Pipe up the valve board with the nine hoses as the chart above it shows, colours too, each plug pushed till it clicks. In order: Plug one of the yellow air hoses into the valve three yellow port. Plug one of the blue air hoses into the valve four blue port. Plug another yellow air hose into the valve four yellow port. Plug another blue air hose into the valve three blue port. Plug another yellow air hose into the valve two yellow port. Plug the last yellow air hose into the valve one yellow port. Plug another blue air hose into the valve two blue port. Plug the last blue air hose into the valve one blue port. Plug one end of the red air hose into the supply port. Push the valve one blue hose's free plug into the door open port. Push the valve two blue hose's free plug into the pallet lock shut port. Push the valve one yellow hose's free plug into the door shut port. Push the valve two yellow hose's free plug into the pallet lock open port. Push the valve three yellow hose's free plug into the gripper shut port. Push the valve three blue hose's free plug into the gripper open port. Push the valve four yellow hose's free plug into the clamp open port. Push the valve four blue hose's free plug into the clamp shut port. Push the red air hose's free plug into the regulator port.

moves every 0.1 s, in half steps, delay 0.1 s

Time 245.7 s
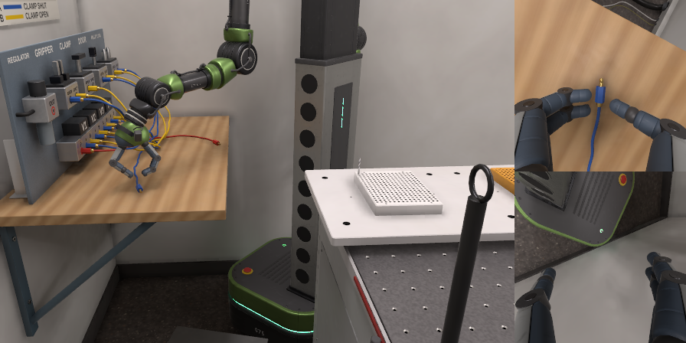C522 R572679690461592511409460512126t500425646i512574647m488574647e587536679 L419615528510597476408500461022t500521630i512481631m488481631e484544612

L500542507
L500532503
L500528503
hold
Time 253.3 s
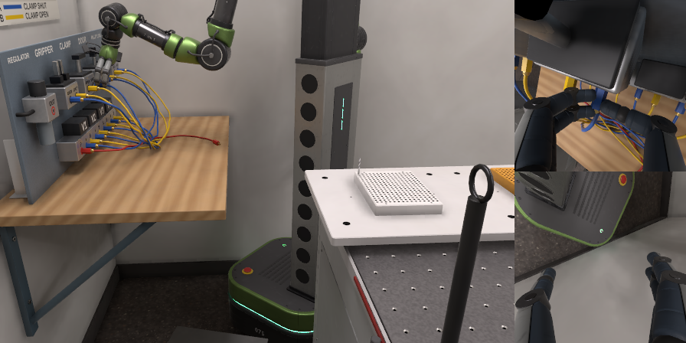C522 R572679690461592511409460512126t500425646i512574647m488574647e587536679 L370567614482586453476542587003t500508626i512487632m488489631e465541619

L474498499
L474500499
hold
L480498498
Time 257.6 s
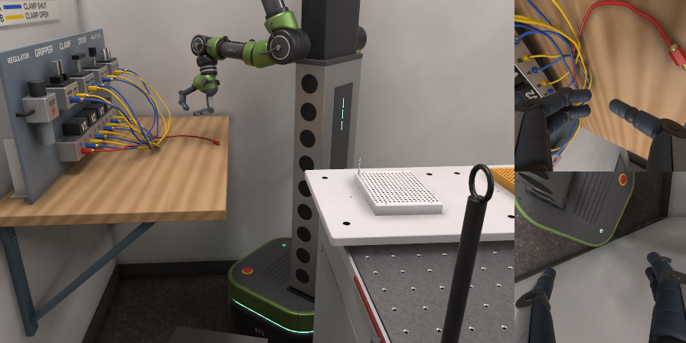C522 R572679690461592511409460512126t500425646i512574647m488574647e587536679 L443594625449585484581541458022t500520630i512481630m488481630e524532588

L537536527482602467500
L532532530482602467500
L528528533480600469500
L530526531479600468500
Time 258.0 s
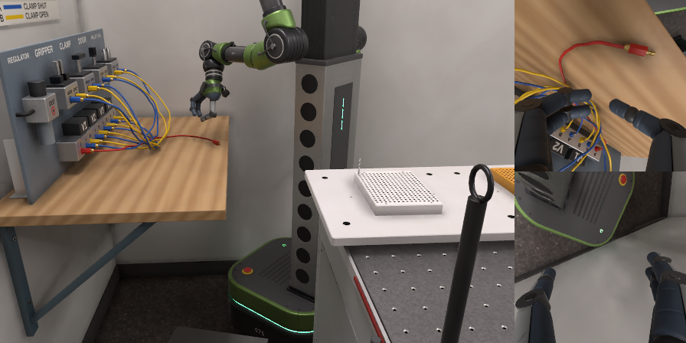C522 R572679690461592511409460512126t500425646i512574647m488574647e587536679 L450600630462592502547521414022t500520630i512481630m488481630e520531582

L530524526474598467500
L530520519473598466500
L531518512468596465500
L530514502467596464500
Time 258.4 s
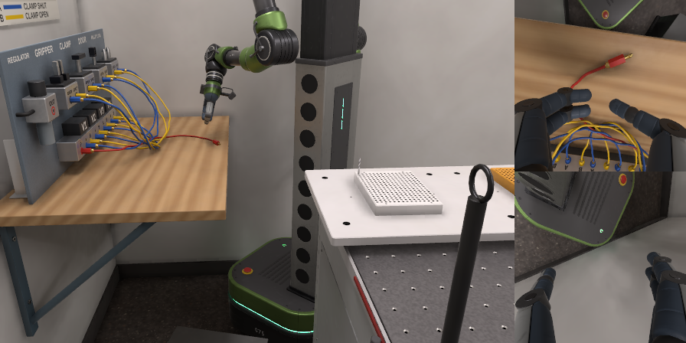C522 R572679690461592511409460512126t500425646i512574647m488574647e587536679 L455604634482598503494502400022t500520630i512481630m488481630e513533580

L529510494462594463500
L526504487458592465500
L522502483456588466500
L514510483459574471500
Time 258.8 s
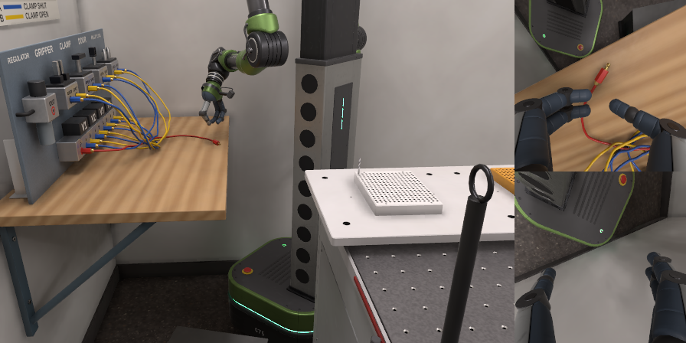C522 R572679690461592511409460512126t500425646i512574647m488574647e587536679 L461605632499599484442486420022t500520630i512481630m488481630e506534579

L509522484469556478500
L504534491480532486500
L502538494
L501530498
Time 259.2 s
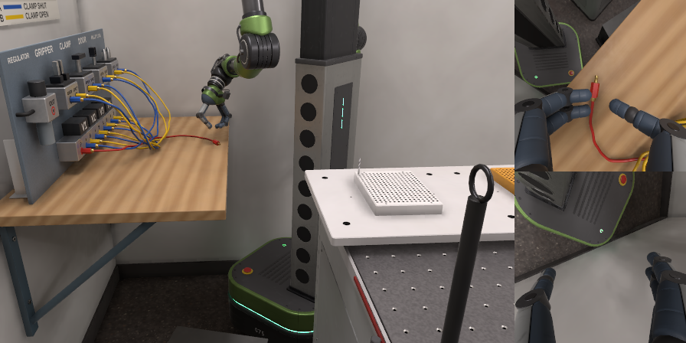C522 R572679690461592511409460512126t500425646i512574647m488574647e587536678 L462610629503595469423483439022t500520630i512481630m488481630e502535580

hold
hold
hold
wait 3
L497500500
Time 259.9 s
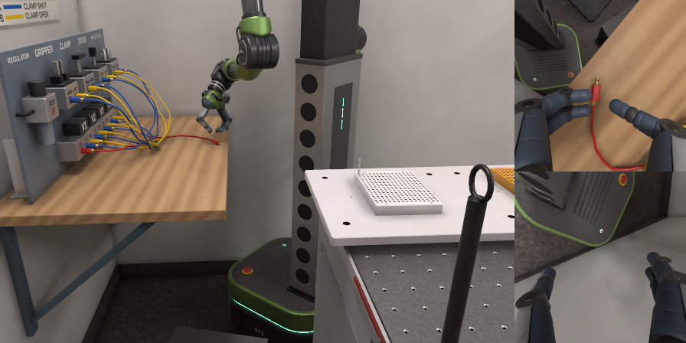C522 R572679690461592511409460512126t500425646i512574647m488574647e587536678 L462612629503595469423483439022t500520630i512481630m488481630e502536580

hold
hold
hold
L500522503500506500500
L499542504500510500500
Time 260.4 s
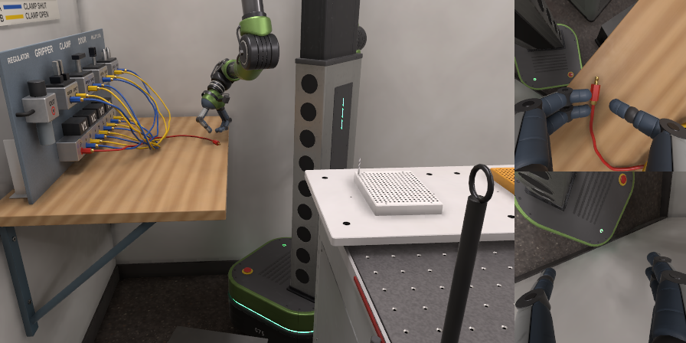C522 R572679690461592511409460512126t500425646i512574647m488574647e587536679 L462612629503595469423483439022t500520630i512481630m488481630e502536581

L501550506500510500500
L500542503
L500534503
L500528500
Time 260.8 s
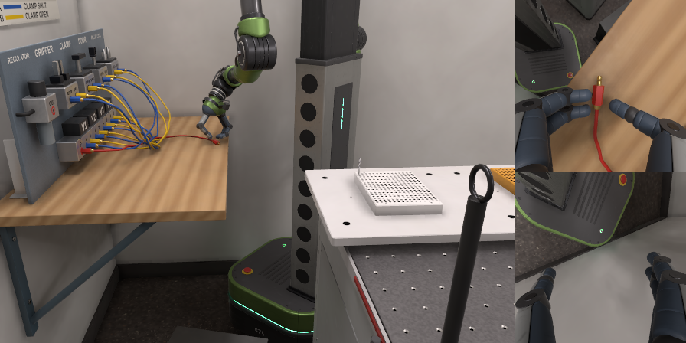C522 R572679690461592511409460512126t500425646i512574647m488574647e587536678 L462619630502595469420483443022t500520630i512481630m488481630e500537582

L500518500
hold
Lm500498503
L498506499t500495500i500505500m500502503
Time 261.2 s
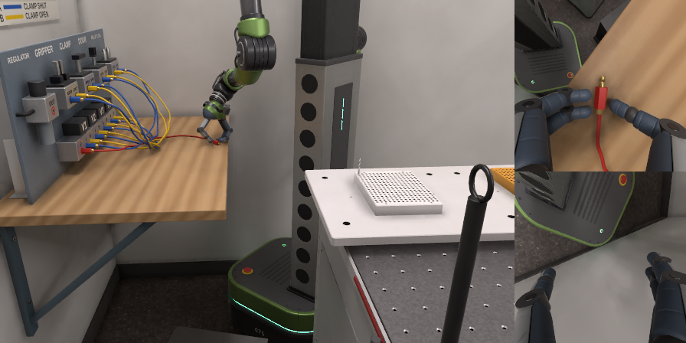C522 R572679690461592511409460512126t500425646i512574647m488574647e587536679 L462622630501595469420483443021t500520630i512481630m488483628e500537583

hold
L498506499499500502500t500495500i500505500
Lt500495500i500505500m500502502
Lt500495500i500505500m500502502
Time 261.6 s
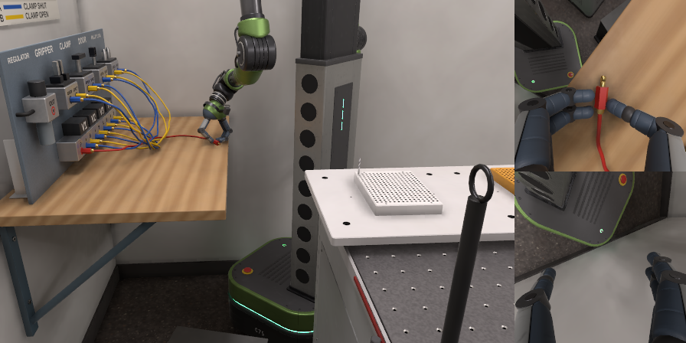C522 R572679690461592511409460512126t500425646i512574647m488574647e587536679 L462622630501595470419483443012t500515630i512486630m488486628e500537583

Lt500497500i500502500m500502503
Lt500499499m500498502
L498504496498500499500t500491494i500507496m500503499
Lt500484488i500512493m500509496
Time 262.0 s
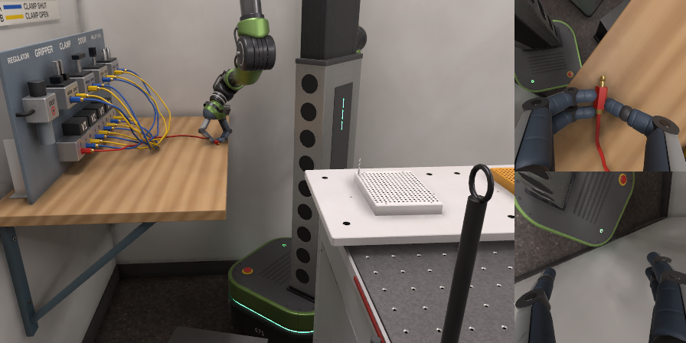C522 R572679690461592511409460512126t500425646i512574647m488574647e587536679 L462622630501595470420483443009t500513630i512487631m488487628e500537583

Lt500480483i500517489m500514493
L500502497t500482487
L500494500m500512494
L500482500
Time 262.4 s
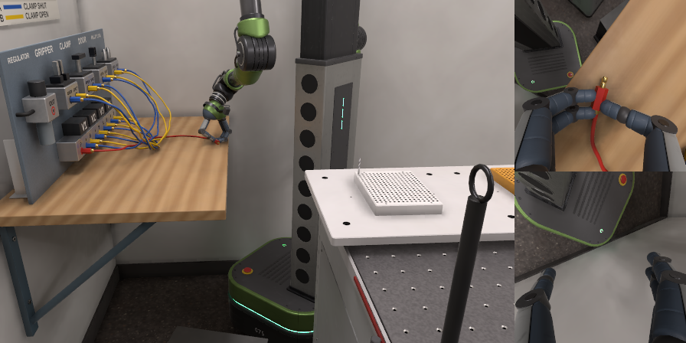C522 R572679690461592511409460512126t500425646i512574647m488574647e587536678 L462622630501595470419483443003t500508626i512487631m488489628e500537583

L500464500t500485490i500517490m500511495
L500454500t500488493i500514492m500508496
L500452500t500489494m500507497
L500462500i500514492
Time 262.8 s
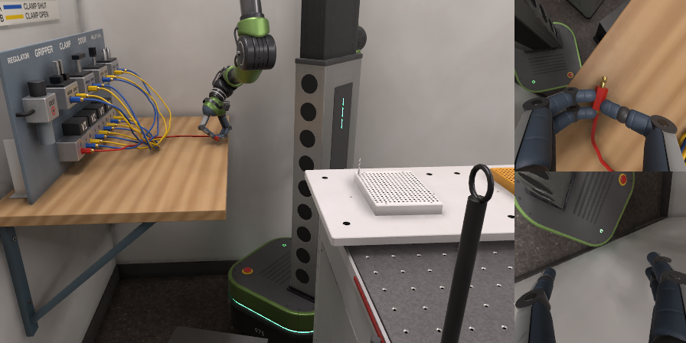C522 R572679690461592511409460512126t500425646i512574647m488574647e587536678 L462616630501595469419483443003t500508626i512487631m488489628e500536580

Lm500508496
hold
hold
hold
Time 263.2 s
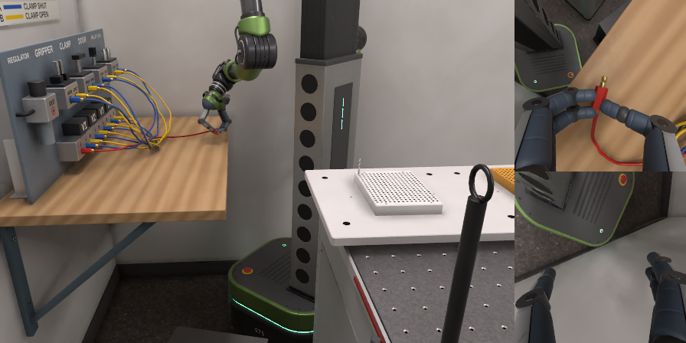C522 R572679690461592511409460512126t500425646i512574647m488574647e587536678 L462613630501595469419483443003t500508626i512487632m488489629e501535580

hold
hold
L500496503508488503500
L503492507518476506500
L506486509527460510500
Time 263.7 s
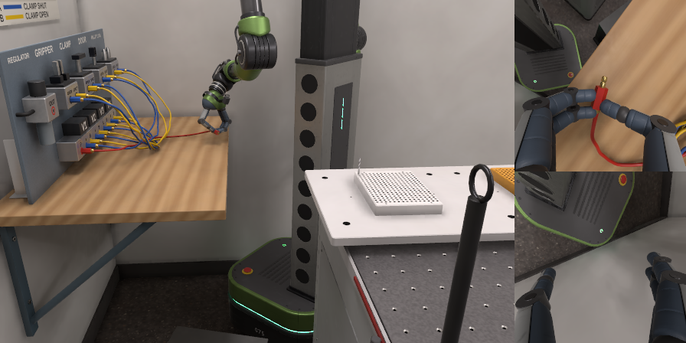C522 R572679690461592511409460512126t500425646i512574647m488574647e587536678 L462612630501596471421483440003t500508626i512487632m488489629e502535579

L506482512533450512500
L504476515537442514500
L499472519538440512500
L493468527538440512500
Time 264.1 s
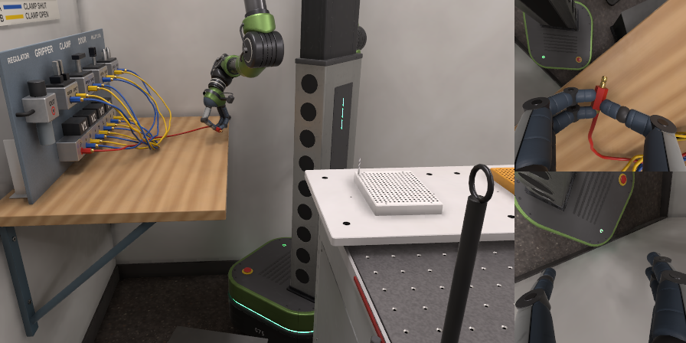C522 R572679690461592511409460512126t500425646i512574647m488574647e587536678 L463609633500600491443493418003t500508627i512487632m488489629e508533576

L486464537537440510500
L478460551539440508500
L470456560540440506500
L457450570541440505500
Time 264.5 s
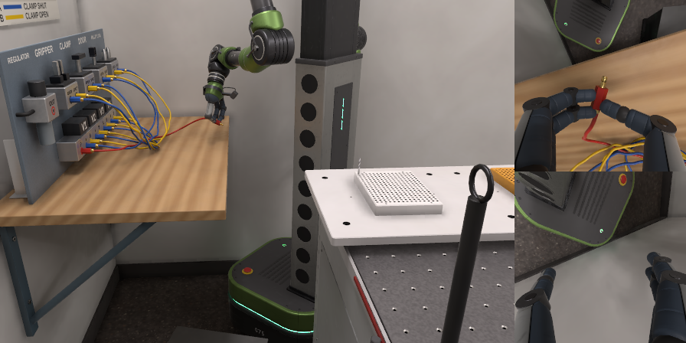C522 R572679690461592511409460512126t500425646i512574647m488574647e587536678 L460603640494599513475511404003t500508627i512487632m488489629e514532579

L445446577541440505500
L433440580542442503500
L424436579542442503500
L416436566539442503500
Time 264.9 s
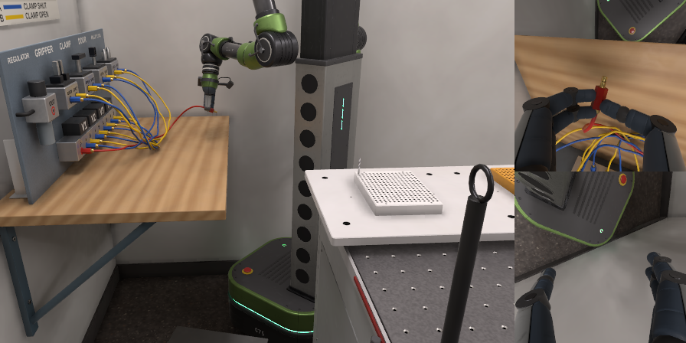C522 R572679690461592511409460512126t500425646i512574647m488574647e587536678 L451594653484593533509534406003t500508627i512487632m488489629e515536588

L414438549537440504500
L414442527533436506500
L416444511530434506500
L421448493527432504500
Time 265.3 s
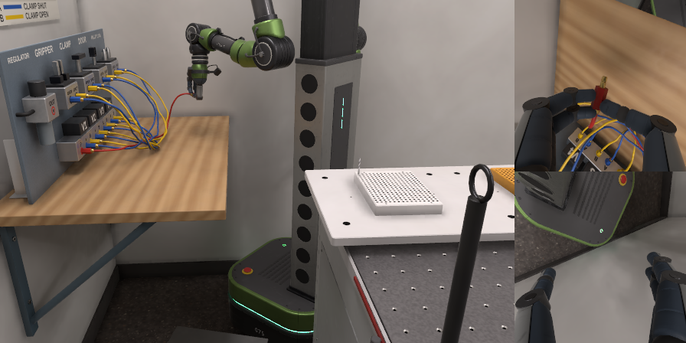C522 R572679690461592511409460512126t500425646i512574647m488574647e587536678 L437583662468585543539553424003t500508627i512487632m488489629e513539598

L423452480525432503500
L430456467522432503500
L435460456519432504500
L444462448518430503500
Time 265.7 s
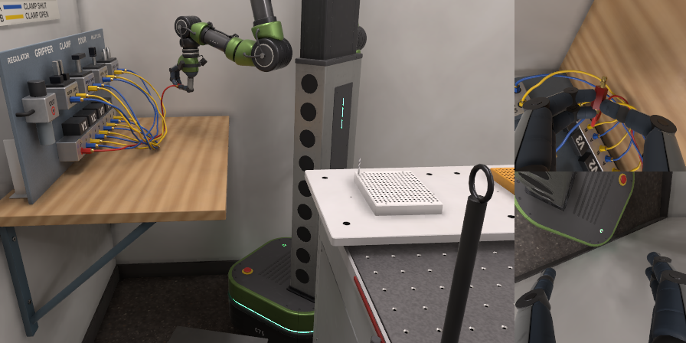C522 R572679690461592511409460512126t500425646i512574647m488574647e587536678 L423575659450578538562563453003t500508627i512487632m488489629e512540604

L450466442517430500500
L458470435516430499500
L463472432516430499500
L469474426516428499500
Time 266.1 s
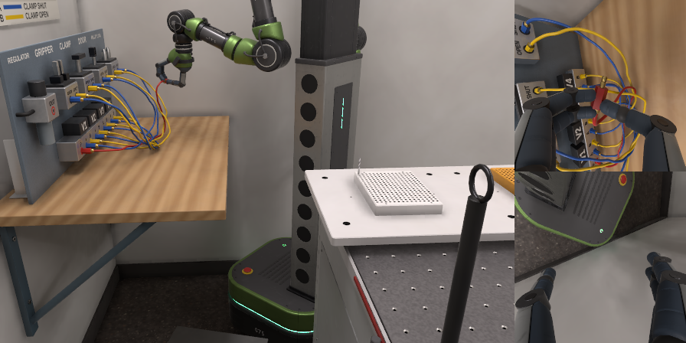C522 R572679690461592511409460512126t500425646i512574647m488574647e587536678 L414569648438575522575566489003t500508627i512487632m488489629e513540608

L473474424516428499500
L476476419517430497500
L479476416517430497500
L484478412517430497500
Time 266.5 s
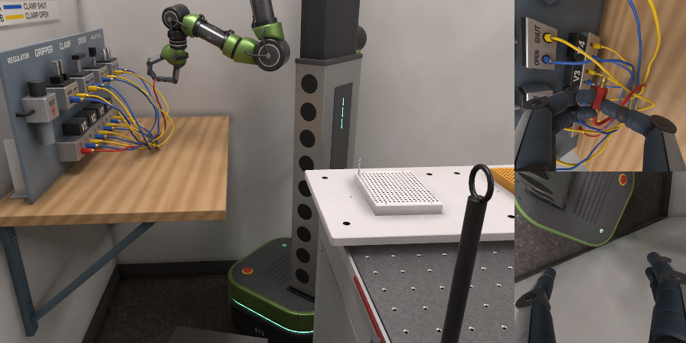C522 R572679690461592511409460512126t500425646i512574647m488574647e587536678 L409565635434575503573564526003t500508627i512487632m488489629e513541612

L486478409518430498500
L489478406518430498500
L492480401520430500500
L495480396520430500500
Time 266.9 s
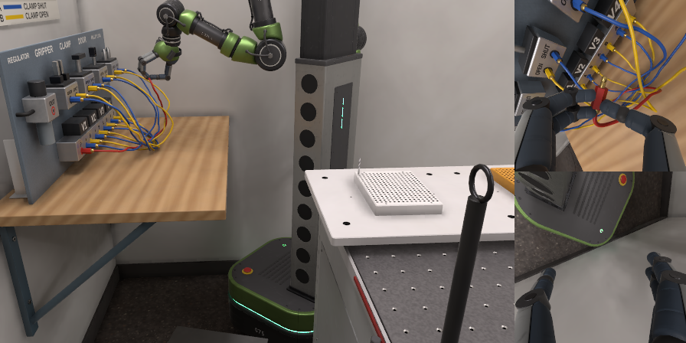C522 R572679690461592511409460512126t500425646i512574647m488574647e587536678 L407561619438577484556558560003t500508627i512487632m488489629e511541618

L500480390519430501500
L504478380519432504500
L509480374519432504500
L512480369518434506500
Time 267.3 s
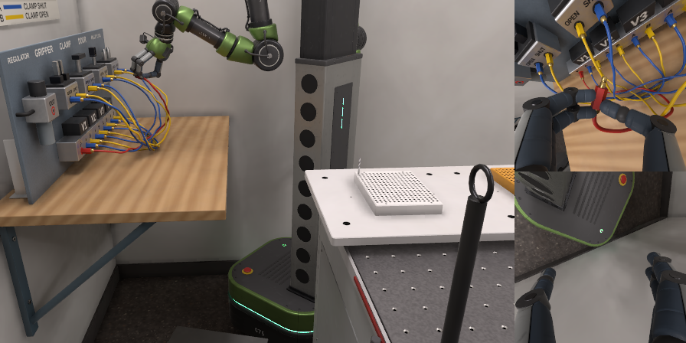C522 R572679690461592511409460512126t500425646i512574647m488574647e587536679 L406558600447579470526549584003t500508627i512487632m488489629e506542622

L515482368515438506500t500487491i500516491m500510495
L517486372513446506500t500485489i500517489m500511493
L516490381510452507500t500483487i500519488m500512492
L513494406505464503500
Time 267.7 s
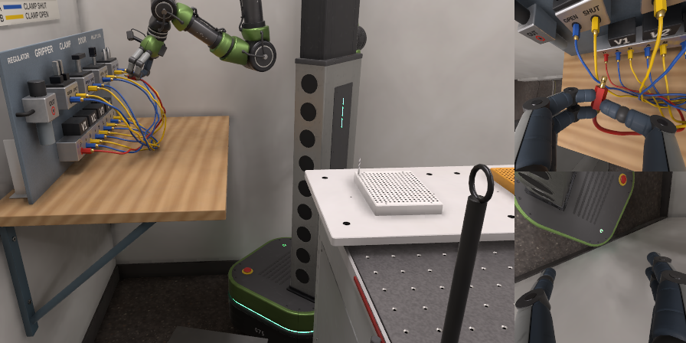C522 R572679690461592511409460512126t500425646i512574647m488574647e587536679 L409555577456581461493540591002t500508626i512487632m488490629e498543623

L508498434503476502500m500512493
L503498465500488500500t500484488
Lt500486491i500517490m500509495
L501498498497498500500t500489493i500515492m500507496
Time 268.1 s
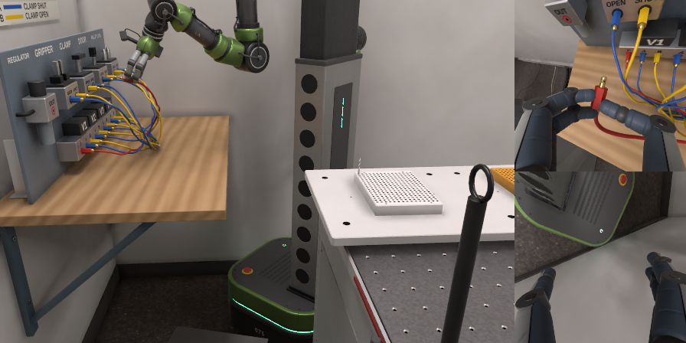C522 R572679690461592511409460512126t500425646i512574647m488574647e587536678 L410555566461582458480537591002t500507626i512486632m488491629e494544621

hold
hold
hold
L490506480500498497500
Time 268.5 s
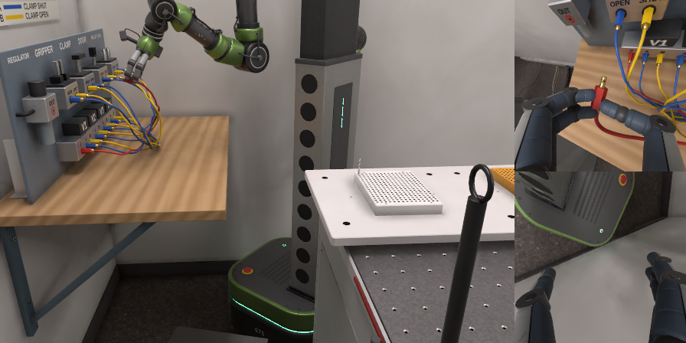C522 R572679690461592511409460512126t500425646i512574647m488574647e587536678 L410555566461581457480538590002t500508626i512486632m488490629e494544622

L479512460499498494500
L469518441497496493500
L464522433499496492500
L462522429497494490500
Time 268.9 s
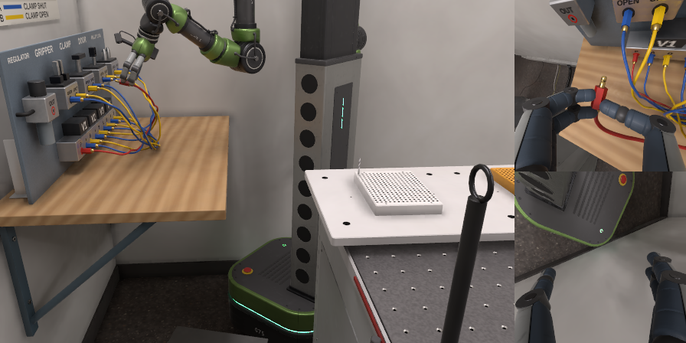C522 R572679690461592511409460512126t500425646i512574647m488574647e587536679 L406557559464582455479540589002t500508627i512486632m488490629e488544616

L463522427496496492500t500487492i500516491m500508495
L464520430496496492500
L466522431496496492500t500486490i500518490m500510494
L464520430495494489500t500487492i500516491m500509495
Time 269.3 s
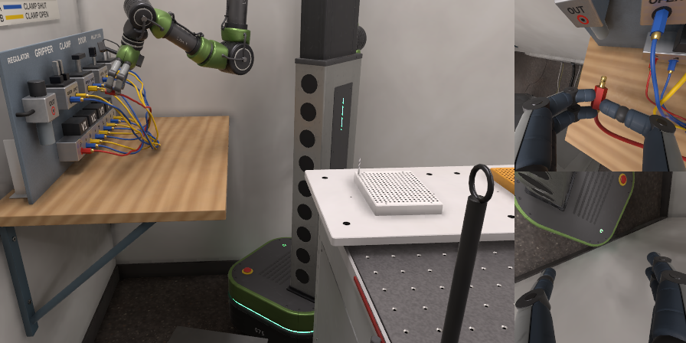C522 R572679690461592511409460512126t500425646i512574647m488574647e587536679 L400561547469583453479542588002t500508627i512486632m488490629e479543608

L464520430495494489500t500486490i500518490m500510494
L462520429495492487500t500487491i500516490m500509495
L463520432494490484500t500485490i500518490m500510494
L460516447493492485500t500487491i500516490m500509495
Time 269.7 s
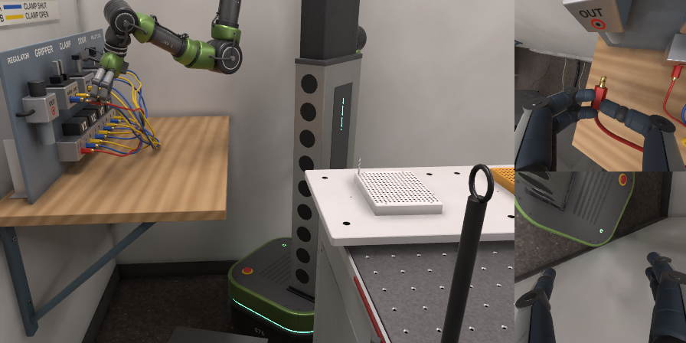C522 R572679690461592511409460512126t500425646i512574647m488574647e587536679 L393565535477583450479546586002t500508627i512486632m488490629e469540600

L460510464495494489500t500485490i500518490m500510494
L471504482t500484488i500520488m500512493
Lt500487491i500517490m500509495
Lt500488492i500516491m500508495
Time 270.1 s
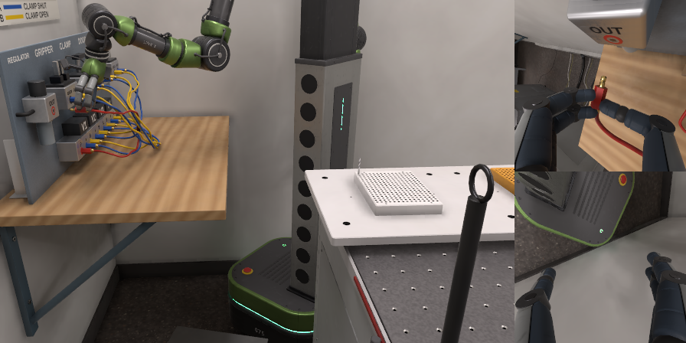C522 R572679690461592511409460512126t500425646i512574647m488574647e587536679 L387567529484583447479549584002t500508627i512486632m488490629e463538596

hold
L502498501
hold
hold
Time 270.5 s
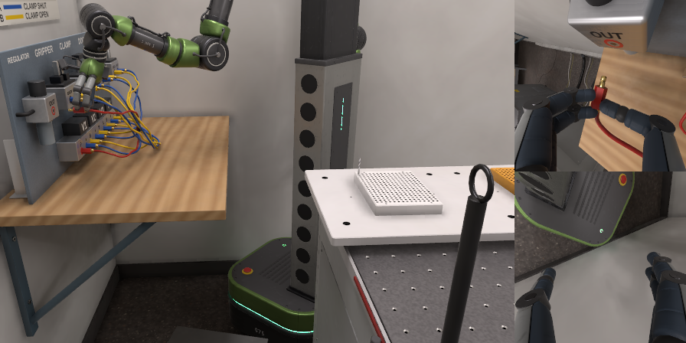C522 R572679690461592511409460512126t500425646i512574647m488574647e587536679 L387567528484583447478549584002t500508627i512486632m488490629e463538596

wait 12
L481498499500502497500
L462500498
L452498498500502497500
L457498499
